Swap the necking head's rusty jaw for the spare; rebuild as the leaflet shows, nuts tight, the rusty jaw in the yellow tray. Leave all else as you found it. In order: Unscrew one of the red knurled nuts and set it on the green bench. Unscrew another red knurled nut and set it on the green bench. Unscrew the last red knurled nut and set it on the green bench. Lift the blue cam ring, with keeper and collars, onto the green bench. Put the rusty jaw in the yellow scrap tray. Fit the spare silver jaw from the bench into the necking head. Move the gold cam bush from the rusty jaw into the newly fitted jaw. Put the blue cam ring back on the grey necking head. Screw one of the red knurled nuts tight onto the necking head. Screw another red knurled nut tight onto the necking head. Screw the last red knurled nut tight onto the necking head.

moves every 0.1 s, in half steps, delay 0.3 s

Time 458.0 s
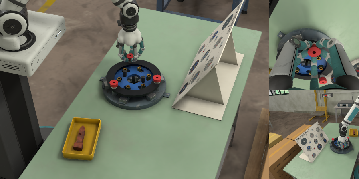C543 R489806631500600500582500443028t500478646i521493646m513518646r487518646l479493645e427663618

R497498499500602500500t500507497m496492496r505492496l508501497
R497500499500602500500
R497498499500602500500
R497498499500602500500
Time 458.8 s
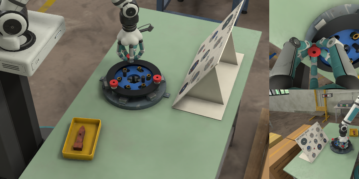C543 R489806632500600500451500413028t500478646i521493646m514518646r487518646l479493646e427663618

R497500499500520500500
hold
hold
R497498499500498500500t500503498i496502498m498496498r503496498l504501498
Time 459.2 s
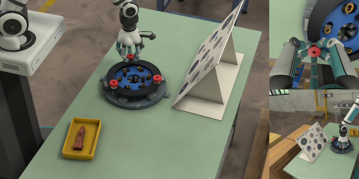C543 R489806632500600500408500462028t500478646i521493646m514518646r487517646l479493646e427663618

R497498499500496500500t500501500i499500500m500499500r501500500l501500500
R497500499500494500500t500499500i501500500m500501500r500501500l499500500
R497500499500494500500m501501500r499501500
R497500499500494500500t500499500i501500500l499500500
R497500499500486500500t500499500m501501500r499501500l499500500
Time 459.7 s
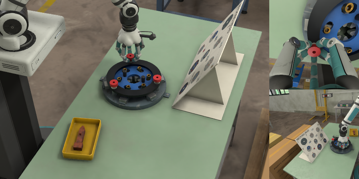C543 R489806632500600500408500461029t500477646i522492646m514518646r487518646l478493646e427663618

R497498499500452500500t500498500i502499500m502502500r499502500l497499500
R497498499500416500500t500498500m501501500l498499500
R497498499500400500500
R497498499502398499500t500499500i501500500m500501500r499502500l499500500
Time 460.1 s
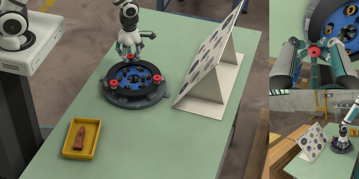C543 R489806632500600500410500456032t500476646i523492646m514520646r486519646l477492646e427663618

R497496499502398499500t500499500i501500500m501501500
R499496498500396500500i502500500l499500500
R499498498500396500500r499501500
R497498499500396500500t500499500
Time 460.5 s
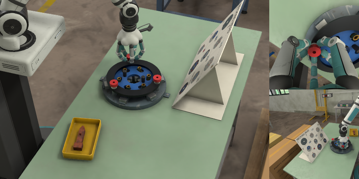C543 R489806632500600500462500407036t500473646i525491646m516521646r485521646l475492646e427663618

R497498499500396500500m500501500
R498498501500398500500
R497498499500398500500
R497496499500396500500
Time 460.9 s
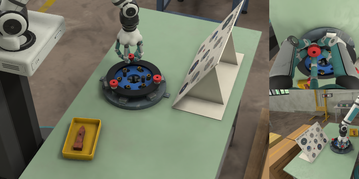C543 R489806631500600500540500408039t500473646i526491646m516522646r484522646l474492646e427663618

R497496499500396500500
R497498499500398500500
R497498499500398500500
R497498499500396500500
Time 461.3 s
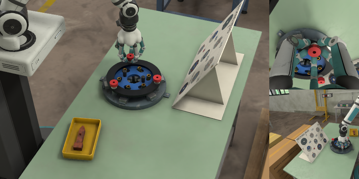C543 R489806631500600499593500464040t500472646i527491646m516522646r484522646l474492646e427663618

R497498499500396500500
R499498498500396500500
R499498498500396500500
R497496499500398500500
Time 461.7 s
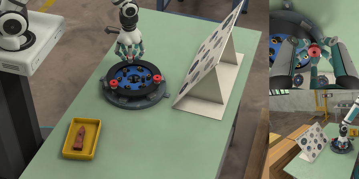C543 R489805631500600500595500532040t500472646i527491646m516522646r484522646l474492646e427663618

R497496499500398500500
R497498499500396500500
R498498501500396500500
R498498501500398500500
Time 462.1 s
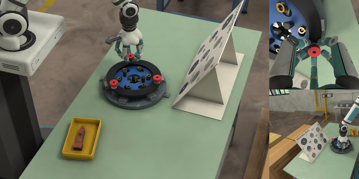C543 R489805631500600500534500594040t500472646i527491646m516522646r484522646l474492646e427663618

R497498499500398500500
R497498499500396500500
R497498499500396500500
R497498499500396500500
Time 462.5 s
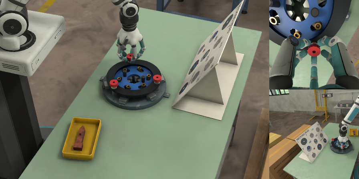C543 R489805632500600500457500590040t500472646i527491646m516522646r484522646l474492646e427663618

R497496499500398500500
R497496499500426500500
R497498499502466499500
hold
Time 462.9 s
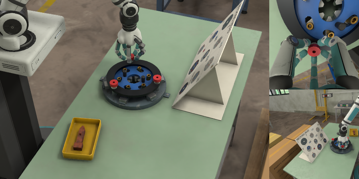C543 R489805632500600500405500532040t500472646i527491646m516522646r484522646l474492646e427663618

hold
R497498499499502498500
Rt500503500i497501500m499498500r502498500l503501500
R497498499500510500500t500507500i494502500m496495500r504495500l506502500
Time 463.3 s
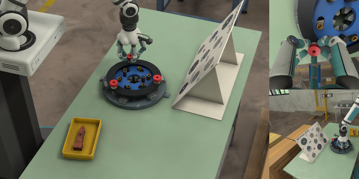C543 R489805632500600500400500497040t500472646i527491646m516522646r484522646l474492646e427663618

R497498499500546500500t500510500i491503500m495492500r506492500l509503500
R497498499500584500500t500502499i497501499m499498499r502498499l502501499
R497498499500598500500t500505496i491503495m495493495r505493495l509502495
R497500499500602500500t500511492i484505489m490487489r510486489l517504489
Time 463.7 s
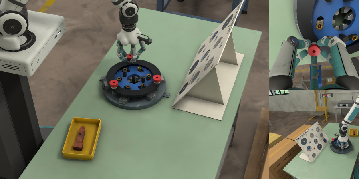C543 R489805632500600500400500501035t500475646i524492646m515521646r485521646l476492646e427663618

R497498499500602500500t500514492i481507488m488484489r511484488l520505488
R497496499500602500500m489485490r511485490
R497496499500602500500i483507490m490486491r510485490
R497496499500602500500
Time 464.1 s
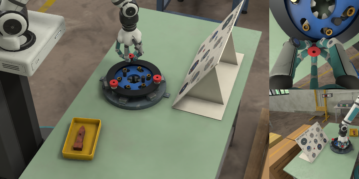C543 R489805632500600500418500558029t500477646i521493646m513518645r487518646l478494646e427663618

R497496499500602500500
R497496497500604500500
R497496497499604498500
R497496499499602498500
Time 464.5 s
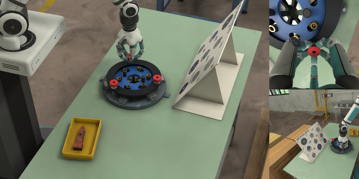C543 R489806632500600500493500600027t500478645i521493645m513518645r488517645l479494645e427663618

R497496499502602499500l519503490
R497496499502602499500
R497496499500602500500
R496496499500602500500
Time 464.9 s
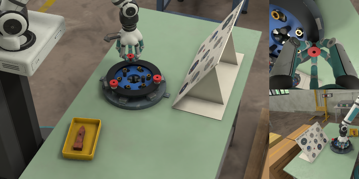C543 R489806632500600499558500581027t500478645i521493645m513518645r488517645l479494645e427663618

R496496499500602500500
R497496499500602500500
R497496499500602500500
R496496499501602497500i482506490m491485491l520503489
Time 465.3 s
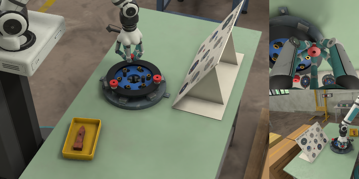C543 R489806632500600500600500507027t500478645i521493645m512518645r488517645l479494645e427663618

R496496499501602497500
R497496499500602500500
R497496499500602500500
R497496499500602500500
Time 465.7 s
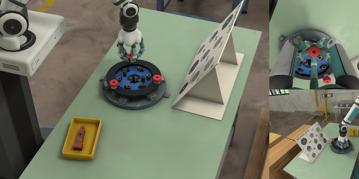C543 R489806631500600500575500434027t500478645i521493645m513518645r488517645l479494645e427663618

R497496499500602500500
R497496499500602500500
R497496499499602498500
R497496499499604498500
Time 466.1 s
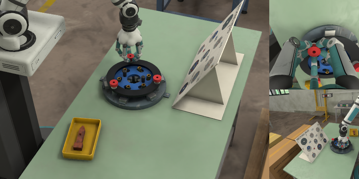C543 R489806631500600500507500400027t500478645i521493645m513518645r488517645l479494645e427663618

R497496499502604499500
R497496499502594499500r509485491l520502489
R497496499500558500500
hold
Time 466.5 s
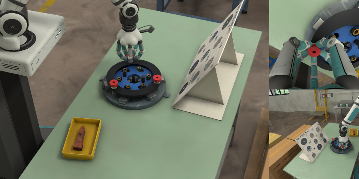C543 R489806631500600499434500425027t500478645i521493645m513518645r488517645l479494645e427663618

hold
R497496499500500500500
hold
Rt500510495i486506492m493489493r507489493l516502492
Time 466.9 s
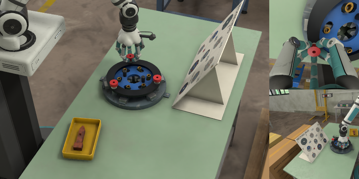C543 R489806632500600500408500462027t500478645i521493645m513517645r488517645l479493645e427663618

Rt500503499i495502498m497496498r502496498l505501498
R497496499500498500500t500499500i501500500m500501500r500501500l499500500
R497496499500496500500
R497496499500496500500m501500500r500501500
R497498499500496500500t500500499i500500499m501500500l500500499
Rt500497500i502499500m502502500r498502500l498499500
R497498499500496500500t500492500i508497500m505506500r495507500l493497500
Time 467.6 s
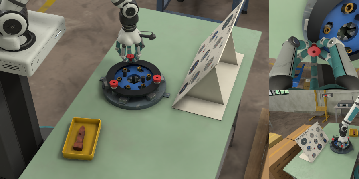C543 R489806631500600500408500460031t500476646i522492646m513519645r486518645l477493646e427663618

Rt500492501m505506501l492497501
R497498499499496498500t500495501i506498501m504505501r496506501
R497498499499490498500m502503501
R497496499500454500500
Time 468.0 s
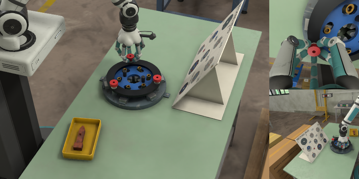C543 R489806631500600500409500458037t500472645i525491645m515521645r485521645l475492646e427663618

R497498499500416500500
R499498498500400500500i501500500
R497498499500398500500
R497498499500396500500
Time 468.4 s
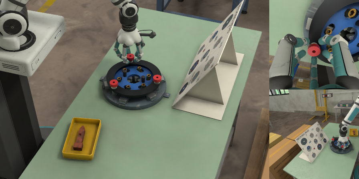C543 R489805631500600499418500443049t500467646i531490646m519526646r481526646l469490646e427663618

R497498499500396500500
R497498499500398500500
R497498499500398500500
R497498499500396500500
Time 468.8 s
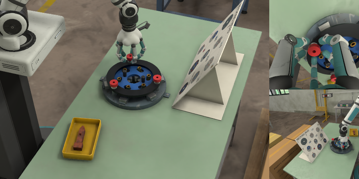C543 R489806631500600500472500404049t500467646i531489646m519526646r481526646l469490646e427663618

R497498499500396500500
R497498499500398500500
R498498501500398500500
R500498500498396501500
